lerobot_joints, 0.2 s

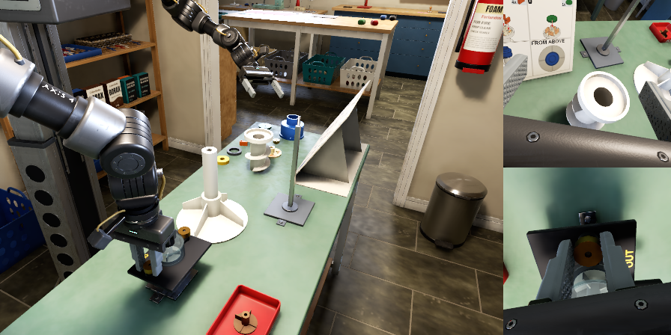R joints 51 57 -94 88 -51 -19 36, 393 -444 844, 0 -1 -100, -98 19 0, 26. L joints 23 50 -48 90 -23 11 -128, 549 246 985, 53 -74 -41, -76 -63 17, 110. Torso joints 939. Base. Camera 649 -891 1356, -11 86 -51, 99 14 2
{"right_j1.pos": 50.6, "right_j2.pos": 56.6, "right_j3.pos": -93.9, "right_j4.pos": 88.0, "right_j5.pos": -51.5, "right_j6.pos": -19.5, "right_j7.pos": 36.2, "right_grip.pos": 24, "left_j1.pos": 23.1, "left_j2.pos": 49.9, "left_j3.pos": -47.9, "left_j4.pos": 89.8, "left_j5.pos": -22.9, "left_j6.pos": 11.1, "left_j7.pos": -128.1, "left_grip.pos": 100, "t1.pos": 938.9, "forward.pos": 0.0, "left.pos": 0.0, "turn_left.pos": 0.0}

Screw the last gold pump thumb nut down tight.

{"right_j1.pos": 46.7, "right_j2.pos": 56.8, "right_j3.pos": -87.6, "right_j4.pos": 87.8, "right_j5.pos": -53.7, "right_j6.pos": -20.7, "right_j7.pos": 63.7, "right_grip.pos": 15, "left_j1.pos": 23.1, "left_j2.pos": 49.9, "left_j3.pos": -47.9, "left_j4.pos": 89.8, "left_j5.pos": -22.9, "left_j6.pos": 11.1, "left_j7.pos": -128.1, "left_grip.pos": 100, "t1.pos": 939.0, "forward.pos": 0.1, "left.pos": 0.0, "turn_left.pos": 0.0}
